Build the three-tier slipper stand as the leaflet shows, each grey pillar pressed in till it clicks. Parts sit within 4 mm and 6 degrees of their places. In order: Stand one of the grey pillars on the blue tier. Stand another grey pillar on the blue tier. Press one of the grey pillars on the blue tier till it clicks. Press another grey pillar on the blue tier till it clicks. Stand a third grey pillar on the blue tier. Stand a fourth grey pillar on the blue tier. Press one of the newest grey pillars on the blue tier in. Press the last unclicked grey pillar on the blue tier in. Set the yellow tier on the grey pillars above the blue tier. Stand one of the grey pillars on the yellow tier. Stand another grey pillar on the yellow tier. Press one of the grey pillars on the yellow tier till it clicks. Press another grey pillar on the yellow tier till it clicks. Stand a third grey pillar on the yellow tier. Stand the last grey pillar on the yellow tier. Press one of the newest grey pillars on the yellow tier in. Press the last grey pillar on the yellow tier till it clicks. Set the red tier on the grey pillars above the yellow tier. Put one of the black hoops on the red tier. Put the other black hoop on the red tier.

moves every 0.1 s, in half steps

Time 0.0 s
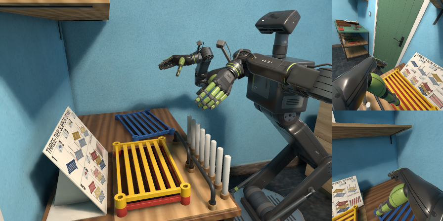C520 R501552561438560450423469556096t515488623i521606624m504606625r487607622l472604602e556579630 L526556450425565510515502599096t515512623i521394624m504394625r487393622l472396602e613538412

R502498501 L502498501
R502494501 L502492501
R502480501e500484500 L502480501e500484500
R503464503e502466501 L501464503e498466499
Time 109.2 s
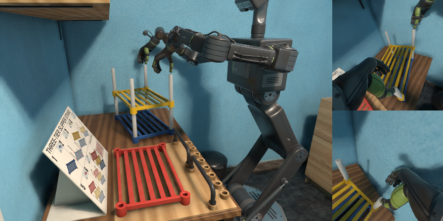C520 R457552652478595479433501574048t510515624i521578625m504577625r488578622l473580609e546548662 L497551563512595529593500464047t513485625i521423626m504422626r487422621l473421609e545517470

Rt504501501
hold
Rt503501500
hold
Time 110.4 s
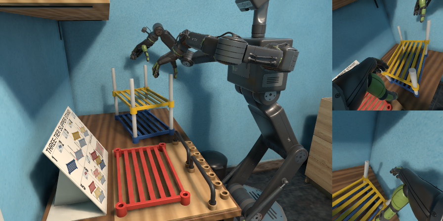C520 R454547627482597481422498562096t513475616i521620616m504620617r487619614l473612597e536548653 L498555540497597525596510475076t515499625i521408626m504408626r487407621l473407608e553517452

R488502396506478499500t502499498l499504496 L509542404495486514500
R488502396506478499500t503499499l499504496 L509542404493486513500
R486502394506480497500e461496446 L511542403493486511500
R488502394506480497500 L513542403495486512500
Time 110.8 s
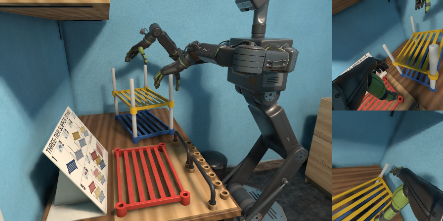C520 R451548605487598483413497548096t515474615i521620616m504620616r487621613l472613596e527548641 L499564519485597520597518485076t515499625i521408626m504408626r487407621l473407608e564523437

R492502393506478499500l499504497 L517544403495486514500
R496504393506478499500 L521544404493486513500e565528448
R500502394506478499500 L527544406493486513500
R506502394506478499500l500502498 L531542408495486514500
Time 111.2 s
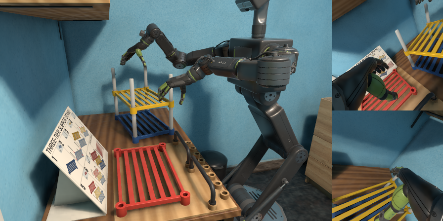C520 R450549581491599486406496533096t515473615i521620616m504620616r487621613l472616593e520547628 L504574498473595514596528494076t515499625i521408626m504408626r487407621l473407608e579530425

R510502394506478499500 L537544409495486514500
R516504395506478499500 L540544411493486513500
R520502397506478499500 L544542414493484511500
R525504400506476499500e487490443 L548542416495486512500e593516475
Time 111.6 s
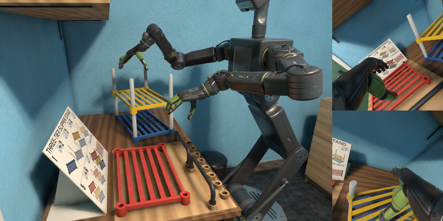C520 R454550559495599490401496516096t515473615i521620616m504620616r487621613l472616593e516547614 L512583478463593506593537503076t515499625i521408626m504408626r487407621l473407608e598537417

R530504398506476499500 L552542417495486514500e596506481
R533504401506478499500 L556542419495486514500
R533504403506478499500 L556542421493486513500
R533502403504478498500 L556542421493486513500
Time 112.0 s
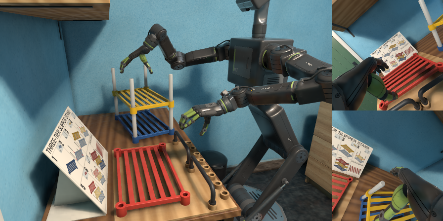C520 R461552537497600495400497499096t515473615i521620616m504620616r487621613l472616593e515545601 L523593460453588498588547511076t515499625i521408626m504408626r487407621l473407608e619538414

R535504401504476496500e497472445 L554542421495486512500
R535504407506478497500e496446459 L551538422495488512500
R532502413506480499500e498442458 L549536426493488511500
R527502426504482498500e502464456 L544532440495490512500e520494502
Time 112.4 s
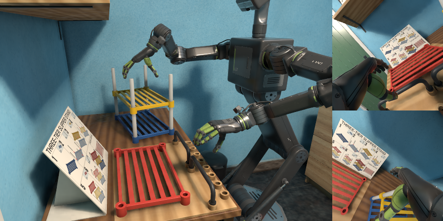C520 R469553516500600500402500483096t515473615i521620616m504620616r487621613l472616593e514536590 L534602443446584490582555517076t515499625i521408626m504408626r487407621l473407608e633535416

R519500446502486498500 L532522457497492508500e518494504
R511500471 L518512476498494504500
R507500491500498500500
L502496500
